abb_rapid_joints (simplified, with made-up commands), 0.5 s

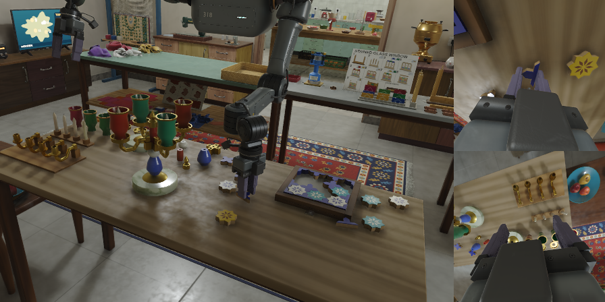R joints 109 92 -102 121 -82 -7 130, 405 -473 358, 31 -3 -95, -19 -98 -3, 94. L joints 18 -4 -8 71 63 -88 7, 499 240 40, 0 0 -100, 88 -48 0, 30. Torso joints 515. Base. Camera 1406 461 605, -86 -28 -42, -33 94 6
T_ROB_R: MoveAbsJ [108.8,91.6,-101.6,121.4,-81.7,-7.2,130.3], v10, fine, tool0;
T_ROB_R: g_MoveTo 94.0;
T_ROB_L: MoveAbsJ [17.8,-3.9,-7.7,71.2,62.6,-88.1,7.0], v10, fine, tool0;
T_ROB_L: g_MoveTo 29.5;
Set_torso [514.7];
Set_base [0.0,0.0,0.0];

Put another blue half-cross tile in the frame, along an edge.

T_ROB_R: MoveAbsJ [108.8,91.5,-101.6,121.3,-81.7,-7.2,130.3], v10, fine, tool0;
T_ROB_L: MoveAbsJ [4.1,9.5,-15.2,94.3,60.1,-97.3,-8.7], v200, fine, tool0;
T_ROB_L: g_MoveTo 25.6;
